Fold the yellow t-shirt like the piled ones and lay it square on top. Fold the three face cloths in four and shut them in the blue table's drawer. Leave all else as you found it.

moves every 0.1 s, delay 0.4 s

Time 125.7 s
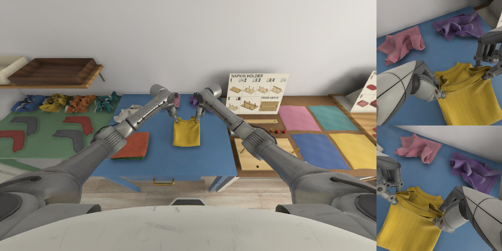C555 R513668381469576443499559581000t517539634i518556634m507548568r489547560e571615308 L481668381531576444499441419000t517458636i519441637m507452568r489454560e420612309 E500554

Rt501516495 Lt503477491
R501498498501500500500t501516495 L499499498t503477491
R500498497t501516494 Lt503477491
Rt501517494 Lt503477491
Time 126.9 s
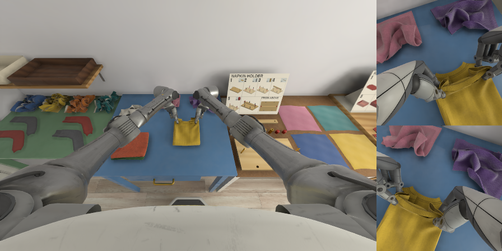C555 R513677385469569435500568573000t517539634i518556634m507548568r489547560e558605317 L481677385531569435499432427000t517458636i519441637m507452568r489454560e435605317 E500554

Rt501516494 Lt503477492
Rt501516494 Lt503477492
Rt501516494 Lt503477491
Rt501516494 Lt503477491
Rt501516495 Lt503477491
Rt501516495 Lt503477491
Rt501516494 Lt503477492
Rt501517494 Lt503477492
Rt501517494 Lt503477492
Rt501516494 Lt503477491
Rt501515495i502489496 Lt502478492i502521492
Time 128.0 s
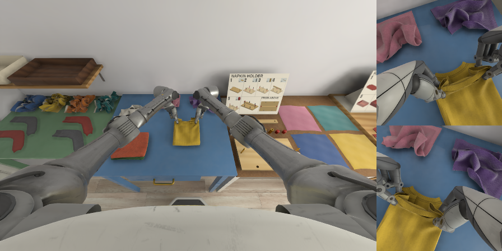C555 R513677385469569435500568573000t517539634i518556634m507548568r489547560e558605317 L481677385531569435499432427000t517458636i519441637m507452568r489454560e434605317 E500554

R500499497498500500500t501513496i502490497 L500499498499500500500t502486495i501514495m500501504r500501504
Rt501512496i502491497 L500498497498500500500t501494498i499506498m500500506r500501506
R501498498497500500500t501508498i501496499m500499503r500498503 L499498498497499500500t500501499i498498499m500502509r500504508
R501498497497500500500t500501499i499504500m500499508r500499506 L499498498497499500500t500497499i499502499m500501508r500502507
R500497498497500499500t499497500i498509501r500496508 L500498498498500500500t500500498i499499498m500500506r500501506
Rt500498501i498507501r500498508 L501497499498500501500t500498499i500501499m500500502r500499503
R501497501t499495501i498508501m500500502 L500497501499500501500t500502498i500498498m500500501
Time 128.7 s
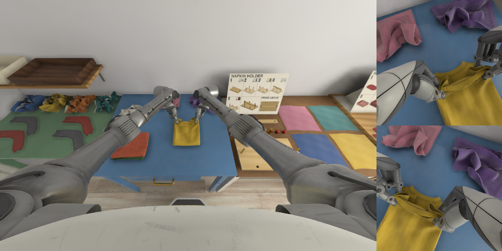C555 R513677385469568434500570572000t517539634i519557635m507548568r489547560e557604317 L481677385531568433500430429000t517459636i518441637m507452573r489455565e435605317 E500554

R501497504501499500500t499497500i499503500m500500502 L500497504501500500500t500501499i500499499m500500501
R500496508502499500500t499495500i499505500m500500502 L500496508502500500500t499505499i499495499
R498494509503499500500t500499500i500500499m499500502e474471513 L500496510503500500500
R497492508504499500500t500497500i500503500m499500502e489474512 L500494509503500500500t499507501i499493501
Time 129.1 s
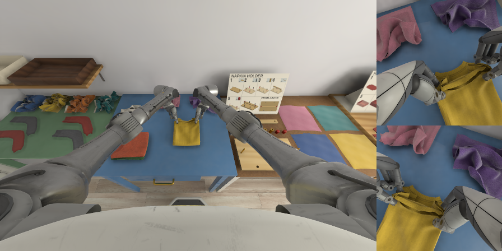C555 R513677385469566431500572569003t516536634i517564636m507547576r489543570e554601319 L481676385532565431501427431000t517459634i517439635m507453579r489457571e438602319 E500554

R502493506504501500500t500499500i500501500e510483510 L500494506504500500500
R505493502506502500500t499496499i499505500m500500502 L500491503507500501500t499506501i499494501
R504491497508501500500t499497500 L500490500509500501500t499505500i500495500
R503487495510500500500t500498500i500502500e549514492 L500488498510500500500t500502500i500498500
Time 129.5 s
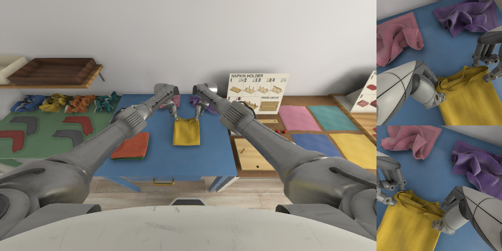C555 R512675390470567432499571571009t516533635i516568635m507547578r489543571e546592324 L481676390532567433500429429004t516464633i517435634m507453581r489456571e443598322 E500554

R501485496510500501500t500498500i500503500e534510492 L500486498510500499500t500503500i500497500
R500485497510500501500t500498500i500503500 L499485498510500499500
R499485498509500500500 L499485499509500500500t500503500i500497500
R500487498507500501500 L500487498507500500500
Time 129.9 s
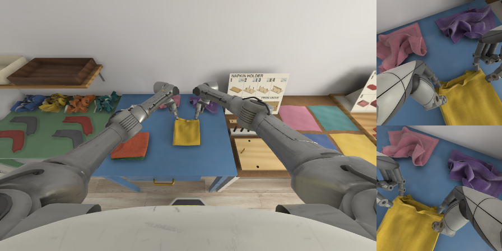C555 R513673393470574440500563577014t515529634i516571635m507548581r489543571e561590325 L480673392531574440501437422014t515470634i516429635m507453581r489456571e437601320 E500554

Rt500499500 L500492498
R500498498 L500497498501500499500
R499499499500500500500
hold
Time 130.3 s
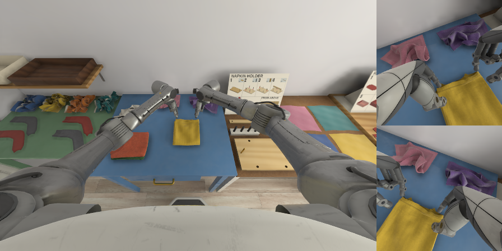C555 R513667393470582451500552586017t515527634i516574635m507548581r489543571e576593322 L480667393531582451501449414017t515473634i517426635m507453581r489456571e427607315 E500554

R500498498
hold
hold
R498495491507498499500t500501500 L494491494507501501500t500502500i500498500
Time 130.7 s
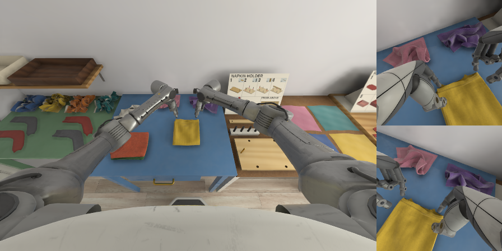C555 R513666393470582452500550586018t515527634i516574635m507548581r489543571e579594322 L480666393531582453500450413018t515473634i517426635m507453581r489456571e425608313 E500554

R495491484514496499500i500499500 L487483489513502501500e469511482
R493490478517495499500t500504500i500498500m500499499 L484480482516503501500t499504500i499496500e462513476
R492491477517494499500t501508499i501493499m500499497r500500498 L485480479516503501500t500501500i500498500
R493494478516494499500t500501500i500499500m500499500r500500501 L486483477516503501500t499504500i499496500
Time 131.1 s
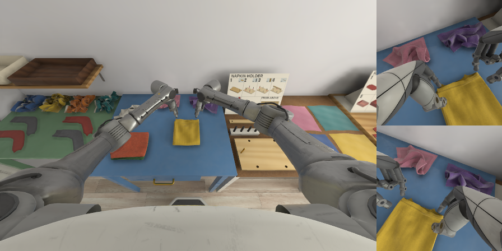C555 R513666393470583453499549587018t515527634i516574635m507548581r489543571e579594321 L480666393531583453500451413018t515473634i517426635m507453581r489456571e425608313 E500554

R493496480516494499500t500503499i500497499m500500499r500500499 L486485476515503501500t500501500i500499500
R493498480516494499500t499497501i499502501m500500501r500500501 L487487474515503500500t499504500i499496500
R492499478516494499500t500499501e510516483 L488487471515503500500t500501500i500499500
R491499478515493498500t500501500i500499500e508513485 L488488468515503501500t499504500i500496500
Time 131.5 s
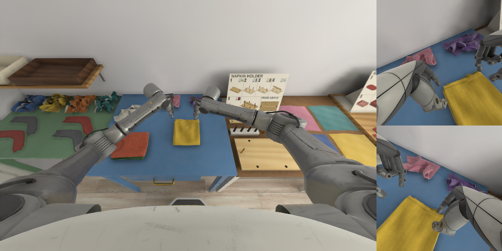C555 R511663386475593472493527596010t516532634i517570635m507547579r489543570e591598316 L474658387528592473497473404023t514476634i517422635m507453581r489456571e410614304 E500554

R491500478512492497500t501509498i501492498m500500498r500501498e504511489 L487490466514503501500t500501500i500499500
R491502479507491496500t500501500i500498500m500501501r500500501e501506495 L488492463511502500500t499504500i500496500
R490505480503490495500r500500501e498501501 L489493461508502500500t500501500i500499500
R491507482501490494500t500499500i500501500m500500501r500500501 L490493460506502500500t499504500i500496500
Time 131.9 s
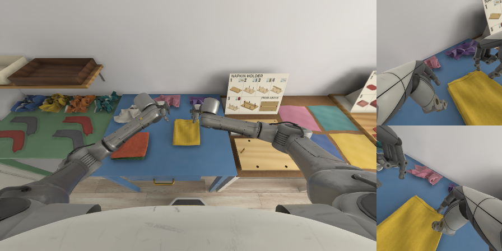C555 R508662378479597493485504599013t515530635i516572636m507547579r489543571e597604308 L468653377526596494494495400027t514479634i516419635m507453581r489456571e398620289 E500554

R491509483501491495500t500499500i500501500m500500501 L491494459506502500500t500501500i500499500
R492509484501491495500i499500500 L492495458506502500500t499504500i500496500
R492510484501491495500 L492496457506502500500t500501500i500499500
R492510485500492495500t500502500i500499500 L493497457505501500500t499504500i500496500
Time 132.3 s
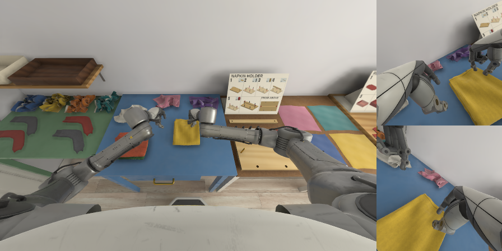C555 R504664370486599500472496596009t516533634i517569635m507547580r489543572e598607306 L463650362525596508491511401031t513482634i516416635m507453581r489456571e389624272 E500554

R492511486500493496500t501508498i501494498m500500497r500500498 L494498458505501500500t500501500i500499500e490499457
R492512487501493496500t500501500i500499500m499500500r500499500 L495498458505501500500t499504500i500496500
R493511488501493496500t500504499i500495499m500500499r500500499 L496499461504501500500t499506500i500495500
R496507491t500507498i501492498m500500497r500500497 L498499475502501500500i500495500
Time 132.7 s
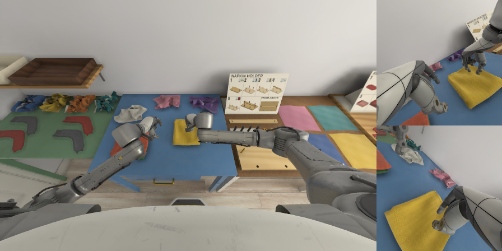C555 R501668364494600500459498591009t516533634i516569635m507547580r489544571e596607306 L459648345526595516488520403036t513485634i516413635m507453581r489456571e383626254 E500554

Rt500497501i500501501m500500501r500500501
L500500499
hold
hold
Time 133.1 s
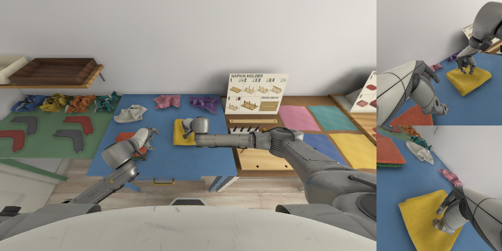C555 R498673359500600500450500587003t516537633i517565635m507547579r489543570e593609307 L457647330526594522487526404043t512490634i516408635m507453581r489456571e380626235 E500554

hold
R501504500
R501509503
R500512504500499500500
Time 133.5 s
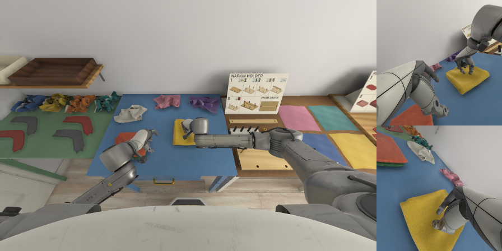C555 R497673359500600500450500587007t516534634i517567636m507547580r489543571e593609306 L456647329526594522487526404046t512492634i516407635m507453581r489456571e379625232 E500554

R501512503e496501501
R501511502
R501510503
hold
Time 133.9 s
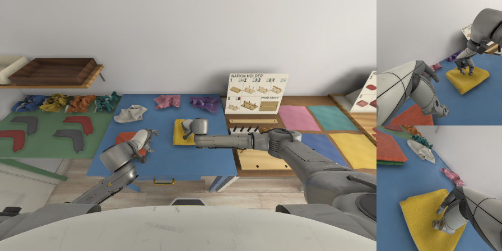C555 R497676360500600500450500587007t516534634i517567636m507547580r489543571e592610306 L456647329526594522487526404047t512492634i516407635m507453581r489456571e379625232 E500554

R501502500
hold
hold
Ri499501500
